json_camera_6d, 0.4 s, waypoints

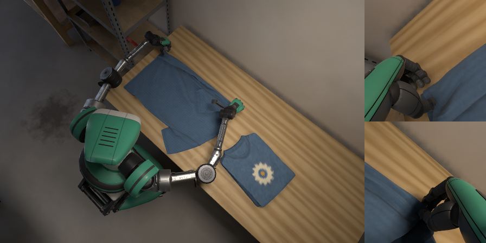R 317 -87 1348, 11 19 97, 66 -74 7, 0, tips 16 45 122, 20 59 126, 3 58 126, -12 51 121, -28 53 109. L -115 -477 1479, -7 38 92, -66 68 -33, 28, tips 15 -25 124, 21 -68 126, 4 -68 125, -13 -69 121, -28 -71 109. Base. Camera 2077, 0 -31 -95
{"right": {"position": [0.317, -0.087, 1.348], "rotation": [-0.739, -0.639, 0.212, 0.664, -0.744, 0.073], "gripper": 0.000, "thumb": [0.016, 0.045, 0.122], "index": [0.020, 0.059, 0.126], "middle": [0.003, 0.058, 0.126], "ring": [-0.012, 0.051, 0.121], "little": [-0.028, 0.053, 0.109]}, "left": {"position": [-0.115, -0.477, 1.479], "rotation": [0.747, 0.632, -0.204, -0.661, 0.676, -0.325], "gripper": 0.028, "thumb": [0.015, -0.025, 0.124], "index": [0.021, -0.068, 0.126], "middle": [0.004, -0.068, 0.125], "ring": [-0.013, -0.069, 0.121], "little": [-0.028, -0.071, 0.109]}, "base": [0.000, 0.000, 0.000]}

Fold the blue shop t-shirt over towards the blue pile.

{"right": {"position": [0.317, -0.087, 1.348], "rotation": [-0.739, -0.639, 0.212, 0.664, -0.744, 0.073], "gripper": 0.001, "thumb": [0.021, 0.081, 0.099], "index": [0.019, 0.033, 0.113], "middle": [0.005, 0.044, 0.119], "ring": [-0.012, 0.051, 0.121], "little": [-0.028, 0.053, 0.109]}, "left": {"position": [-0.115, -0.476, 1.482], "rotation": [0.747, 0.633, -0.204, -0.661, 0.675, -0.327], "gripper": 0.028, "thumb": [0.015, -0.025, 0.124], "index": [0.021, -0.068, 0.126], "middle": [0.004, -0.068, 0.125], "ring": [-0.013, -0.069, 0.121], "little": [-0.028, -0.071, 0.109]}, "base": [0.000, 0.000, 0.000]}
